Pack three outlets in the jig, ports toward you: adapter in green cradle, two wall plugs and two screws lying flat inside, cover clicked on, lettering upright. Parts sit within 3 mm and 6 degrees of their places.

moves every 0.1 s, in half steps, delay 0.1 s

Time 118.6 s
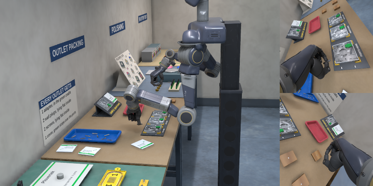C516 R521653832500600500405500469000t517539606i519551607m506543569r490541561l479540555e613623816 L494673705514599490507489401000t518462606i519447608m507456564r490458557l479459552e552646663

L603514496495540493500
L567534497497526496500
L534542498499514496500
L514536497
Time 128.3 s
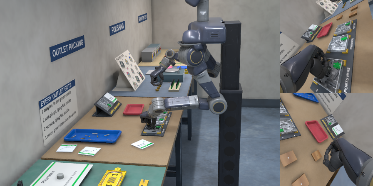C516 R521653832500600500405500469000t517540606i519551607m506543569r490541561l479540555e613623816 L507681718498597523545521413000t518462606i519447608m506455564r490458558l478459552e592638682

hold
L500500498
Lt500498500
Lt500499500i500501499
Lt500501500i500499500
Lt500502500i500498500
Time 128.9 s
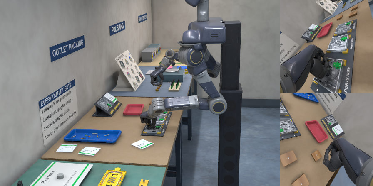C516 R521653832500600500405500469000t517540606i519551607m506543569r490541561l479540555e613623816 L506681718498597523545521413000t518462606i519447608m506455564r490458558l478459552e592638682

Lt500504500i500497500
Lt500505500i499494500m500500502r500500501l500500501
Lt500502500i499494500m500501505r500500503l500501504
Lt500501500m500501507r500500504l500501503
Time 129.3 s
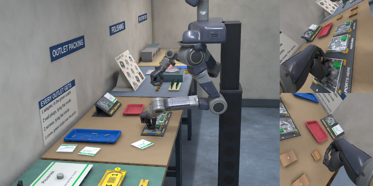C516 R521653832500600500405500469000t517540606i519551607m506543569r490541561l479540555e613623816 L506681718498597523545521413003t518466606i519441608m506456566r490458559l478460554e592638682

L502496498m500500506r500500504l500500503
L495472497500496500500m500500502r500500502l500500502
L484446493498490500500t500502500i500499500m500500502r500500502
L448458482494472499500m500500502r500500502l501500502
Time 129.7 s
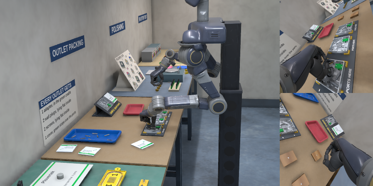C516 R521653832500600500405500469000t517540606i519551607m506543569r490541561l479540555e613623816 L505677718497597522547521414003t518466606i518439608m506456571r490458563l478460557e592638681

L406484469491450498500
Rt500501499 L385498463491438496500m500500502r500501501
L383502463491434496500r500501501l500501501
L381502462491434496500
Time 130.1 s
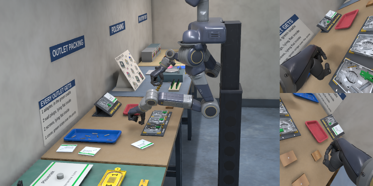C516 R521653832500600500405500469000t517539606i519551607m506543569r490541561l479540555e613623816 L482674711493599513580513441005t518468606i518438608m506457574r490459565l478460559e579644677

L381500462493434495500r500501501
L381500462493434493500l501500500
L381502462492436491500
L383502461495436493500
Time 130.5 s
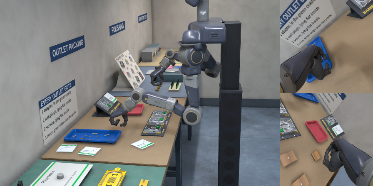C516 R521653832500600500405500469000t517539606i519551607m506543569r490541561l479540555e613623816 L455674702495600503599505485005t518468606i518438608m506457574r490460566l479461559e551647665

L387500465497436493500
L407496471499448494500e384462488
L433494478499462496500
L467498486500478498500
